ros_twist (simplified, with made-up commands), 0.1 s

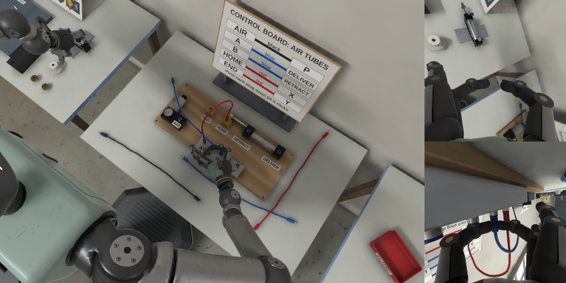R 489 -150 69, 58 76 -30, -79 62 4, 6, tips 0 -14 129, 23 78 145, 0 10 131, -23 77 145. L 477 466 243, 50 28 -82, 83 -44 36, 17, tips 0 18 129, 23 -95 135, 0 -16 131, -23 -95 135. Base. Camera 229 -357 1182, 24 19 -95, 59 -81 -1

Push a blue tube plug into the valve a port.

right_twist: {linear: {x: 0.000, y: 0.000, z: 0.000}, angular: {x: 0.00, y: 0.00, z: 0.00}}
right_gripper: {position: 0.000}
right_thumb: {thumb_x: 0.000, thumb_y: -0.031, thumb_z: 0.021}
right_index: {index_x: 0.000, index_y: 0.012, index_z: -0.007}
right_middle: {middle_x: 0.000, middle_y: 0.049, middle_z: 0.035}
right_ring: {ring_x: 0.000, ring_y: 0.000, ring_z: 0.000}
left_twist: {linear: {x: -0.003, y: 0.000, z: 0.000}, angular: {x: 0.00, y: 0.00, z: 0.00}}
left_gripper: {position: 0.017}
left_thumb: {thumb_x: 0.000, thumb_y: 0.000, thumb_z: 0.000}
left_index: {index_x: 0.000, index_y: 0.000, index_z: 0.000}
left_middle: {middle_x: 0.000, middle_y: 0.000, middle_z: 0.000}
left_ring: {ring_x: 0.000, ring_y: 0.000, ring_z: 0.000}
cmd_vel: {linear: {x: 0.000, y: 0.000}, angular: {z: 0.00}}
